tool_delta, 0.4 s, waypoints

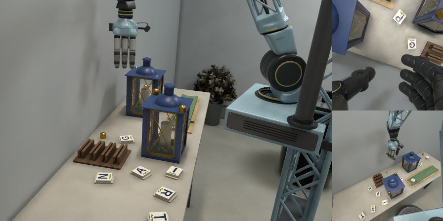R -151 341 1347, 0 100 -1, 11 -1 -99, 46, tips 0 -35 176, 30 33 178, 0 34 178, -30 35 178. Camera 651, 3 38 92, 100 -7 0

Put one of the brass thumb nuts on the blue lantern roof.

R457564537501500487497t500501500i500499501m500499500r500498500
